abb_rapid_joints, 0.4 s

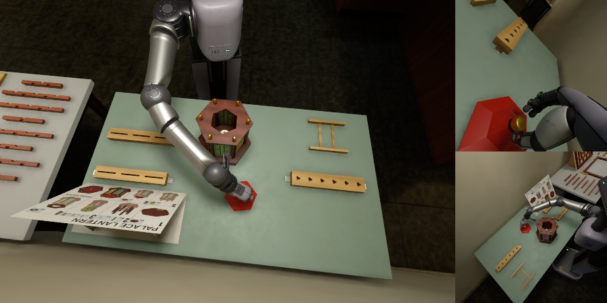R joints 81 21 81 57 -73 -41 -28, 625 4 79, -1 0 -100, 56 83 0, 31, tips 12 17 105, 20 60 106, 6 62 106, -9 34 55. Torso joints 762. Base. Camera 747 -78 865, -35 6 -93, 15 99 1
MoveAbsJ [81.3,20.7,81.0,57.1,-73.1,-41.3,-28.1], vmax, fine, tool0;
g_MoveTo 31.0;
Set_thumb [12.5,17.5,104.7];
Set_index [20.1,60.0,105.7];
Set_middle [5.6,62.2,105.5];
Set_ring [-8.6,33.8,55.2];
Set_torso [762.5];
Set_base [0.0,0.0,0.0];

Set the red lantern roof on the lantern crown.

MoveAbsJ [79.7,19.9,80.7,55.6,-72.7,-40.1,-29.6], vmax, fine, tool0;
g_MoveTo 14.8;
Set_thumb [12.6,24.6,104.7];
Set_index [20.2,49.0,105.8];
Set_middle [5.5,53.0,105.6];
Set_ring [-8.6,33.9,55.0];
Set_base [-0.1,0.2,0.0];
